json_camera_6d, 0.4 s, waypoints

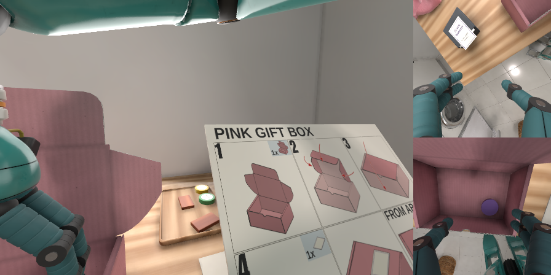R -183 136 109, -4 99 11, 91 -1 42, 104, tips 0 -61 145, 12 60 147, -12 60 147. L -458 14 -90, -24 94 24, 89 31 -34, 69, tips 0 44 145, 12 -43 147, -12 -43 147. Base. Head -43 5. Camera 266, 0 -100 -10
{"right": {"position": [-0.183, 0.136, 0.109], "rotation": [-0.415, -0.111, 0.903, 0.909, -0.012, 0.417], "gripper": 0.104, "thumb": [0.000, -0.061, 0.145], "index": [0.012, 0.060, 0.147], "middle": [-0.012, 0.060, 0.147]}, "left": {"position": [-0.458, 0.014, -0.090], "rotation": [0.391, -0.128, 0.911, 0.889, 0.311, -0.337], "gripper": 0.069, "thumb": [0.000, 0.044, 0.145], "index": [0.012, -0.043, 0.147], "middle": [-0.012, -0.043, 0.147]}, "base": [0.000, 0.000, 0.000], "head": [-0.751, 0.095]}

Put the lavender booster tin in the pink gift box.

{"right": {"position": [-0.185, 0.150, 0.108], "rotation": [-0.308, -0.081, 0.948, 0.951, -0.022, 0.308], "gripper": 0.105, "thumb": [0.000, -0.061, 0.146], "index": [0.012, 0.060, 0.147], "middle": [-0.012, 0.060, 0.147]}, "left": {"position": [-0.458, 0.014, -0.090], "rotation": [0.393, -0.127, 0.911, 0.887, 0.314, -0.339], "gripper": 0.070, "thumb": [0.000, 0.045, 0.146], "index": [0.012, -0.043, 0.147], "middle": [-0.012, -0.043, 0.147]}, "base": [0.000, 0.000, -0.001], "head": [-0.751, 0.095]}
